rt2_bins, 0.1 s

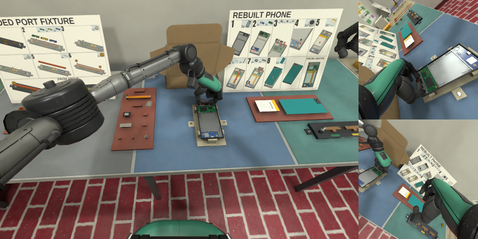R 434 -357 291, -1 0 -100, 98 17 -1, 24, tips 17 20 106, 16 73 108, 6 44 74, -10 40 66, -21 39 59. L 566 -106 33, -1 5 -100, -6 100 5, 4, tips 18 -32 106, 18 -58 108, 7 -44 69, -10 -41 61, -22 -41 55. Base. Head 0 45. Camera 140 0 494, 60 0 -80, 0 -100 0

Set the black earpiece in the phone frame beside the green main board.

0 128 128 128 128 128 128 192 128 128 128 128 128 128 128 128 128 128 128 128 128 128 128 128 128 127 128 128 128 251 128 128 128 128 128 128 128 128 128 128 128 128 128 128 128 128 128 128 128 128
